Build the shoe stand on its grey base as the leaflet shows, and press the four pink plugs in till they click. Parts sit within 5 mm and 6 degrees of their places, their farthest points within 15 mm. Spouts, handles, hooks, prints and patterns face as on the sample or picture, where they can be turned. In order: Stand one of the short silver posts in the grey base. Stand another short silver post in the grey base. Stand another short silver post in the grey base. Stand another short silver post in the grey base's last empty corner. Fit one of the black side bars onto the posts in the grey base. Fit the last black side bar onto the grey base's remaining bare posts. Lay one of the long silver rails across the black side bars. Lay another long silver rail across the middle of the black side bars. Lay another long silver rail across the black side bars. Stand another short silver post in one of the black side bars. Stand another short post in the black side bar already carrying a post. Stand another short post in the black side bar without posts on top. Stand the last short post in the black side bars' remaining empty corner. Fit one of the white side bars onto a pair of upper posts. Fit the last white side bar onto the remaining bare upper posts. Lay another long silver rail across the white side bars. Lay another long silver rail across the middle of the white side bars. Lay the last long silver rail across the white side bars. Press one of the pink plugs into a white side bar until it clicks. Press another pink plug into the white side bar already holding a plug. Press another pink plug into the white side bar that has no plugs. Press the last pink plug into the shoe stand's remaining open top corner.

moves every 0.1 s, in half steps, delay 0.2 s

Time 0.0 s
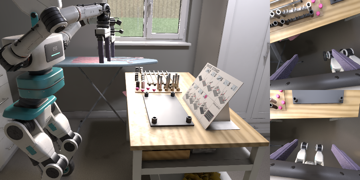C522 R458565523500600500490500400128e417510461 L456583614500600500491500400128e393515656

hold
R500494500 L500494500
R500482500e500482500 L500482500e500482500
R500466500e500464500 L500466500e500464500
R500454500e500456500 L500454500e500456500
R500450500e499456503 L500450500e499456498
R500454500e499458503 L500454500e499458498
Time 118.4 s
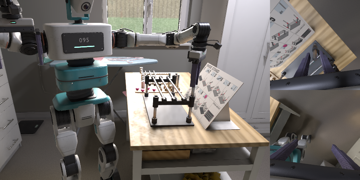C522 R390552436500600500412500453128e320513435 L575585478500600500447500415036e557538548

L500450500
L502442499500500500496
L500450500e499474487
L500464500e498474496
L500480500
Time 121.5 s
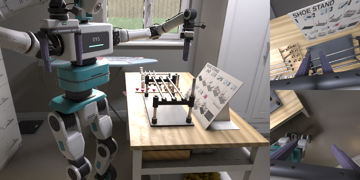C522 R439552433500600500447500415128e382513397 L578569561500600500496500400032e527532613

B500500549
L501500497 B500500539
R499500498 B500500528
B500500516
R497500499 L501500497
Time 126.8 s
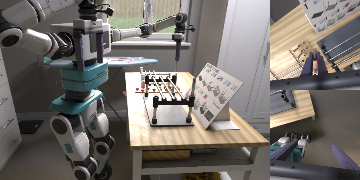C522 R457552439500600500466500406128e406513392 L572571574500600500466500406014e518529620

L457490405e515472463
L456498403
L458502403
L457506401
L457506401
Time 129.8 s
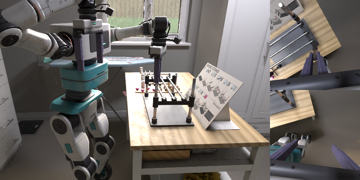C522 R457552439500600500466500406128e406513392 L528580476501600500466500406014e523523550

L503554501503500503500e503516501
L501554502e503516501
L501542502e503520497
hold
hold
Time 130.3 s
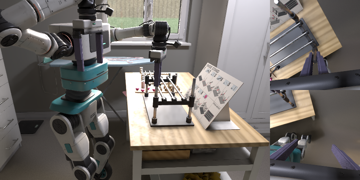C522 R457552439500600500466500406128e406514392 L528584475500600500466500406015e524524550

L499514503
L500504500502500499513
L500500500
L500500500500500500500
hold
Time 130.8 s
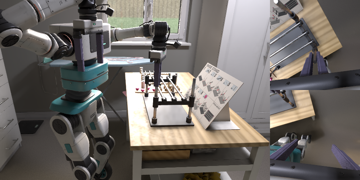C522 R457552439500600500466500406128e406514392 L528584475500600501466501406022e524524550

L500496500
L500472500
L500444500
L498432501
L497438499
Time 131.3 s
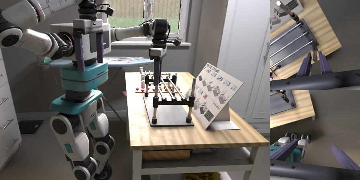C522 R458552439500600500466500406128e406513392 L528578475500600500466500406027e523521550

L499466498
hold
hold
L500502500500500500473
hold
hold
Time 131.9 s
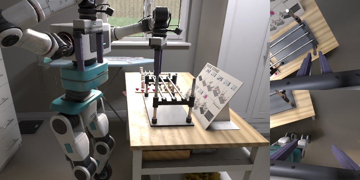C522 R457552439500600500466500406128e406513392 L528570475500600500466500406027e522518548

hold
hold
hold
L500502500
L501510502
L503520501503500501500
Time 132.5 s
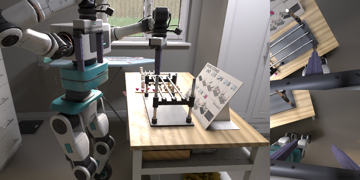C522 R457552439500600500466500406128e406513392 L528570475500600500466500406000e522518548

L503524501
L503536503503500501500e503510503
L503546503
L502556506
L502560506505500502500
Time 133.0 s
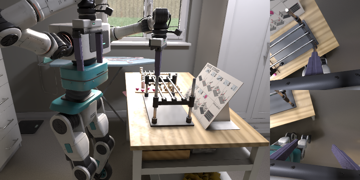C522 R457552439500600500466500406128e406513392 L528572475500600500466500406000e522518549

L502560506
L502550504
hold
hold
L501526502503500501500
L501502502
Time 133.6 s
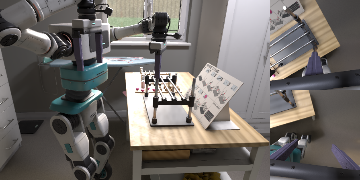C522 R457552439500600500466500406128e406514392 L528575476500600500466500406000e522520549

L501480508500500500500
L506462521500500500511
L516472554500500500500
L525498583500500500519e526498584
L529516596e526508600
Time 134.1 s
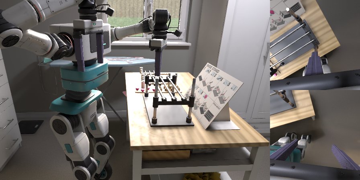C522 R457552439500600500466500406128e406514392 L529570479500600501466501406000e524518555

L528522599501500502516e520516596
L528526599e513518594
L529526598502500499508
L529524598
L529522598501500502500
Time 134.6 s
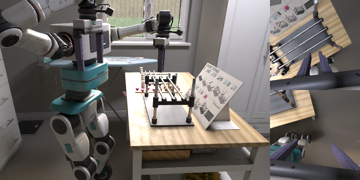C522 R457552439500600500466500406128e406513392 L537575506500600500466500406036e529522582

L529522596
L527524597
L528522599e475516582
L529522598e471514577
L529522598e467512572
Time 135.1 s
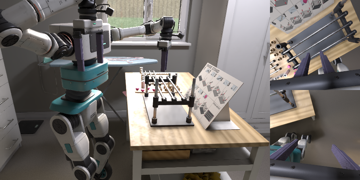C522 R457552439500600500466500406128e406513392 L545581534500600500466500406036e524528607

L529524598
L529522596
L529522596
L529524598
L529524598
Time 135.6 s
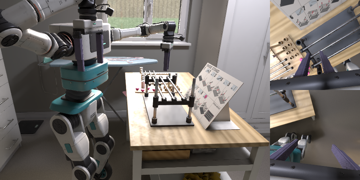C522 R457552439500600500466500406128e406513392 L553587561500600500466500406036e514532626

L527524597
L529524596
L529528596
L529530596
L528530594
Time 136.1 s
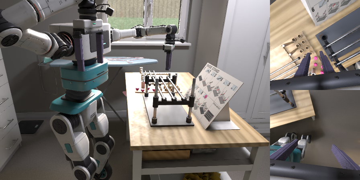C522 R457552439500600500466500406128e406513392 L561594589500600500466500406036e504536637

L527526586
Re500500500 L520522570e487496510
L514516550
L509506527
hold
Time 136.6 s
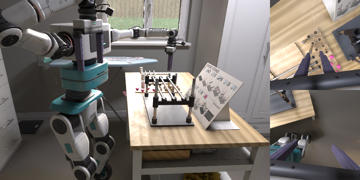C522 R457552439500600500466500406128e406513392 L568602612499600500466500406036e499536641

hold
L499500498
hold
hold
L502520499
